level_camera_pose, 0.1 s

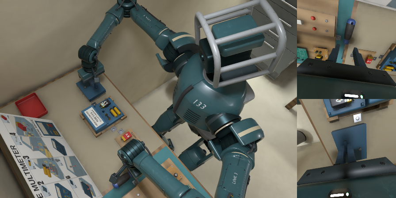R -180 911 630, 1 100 -1, -77 0 -64, 8. L 17 866 212, 0 100 0, -60 0 80, 42. Base. Camera 970, 8 85 52, 100 -10 0
R455728407501600499423500436008 L504716303500600500440500580042 B500500500

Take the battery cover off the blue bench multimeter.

R455733407501600499423500436000 L504717303
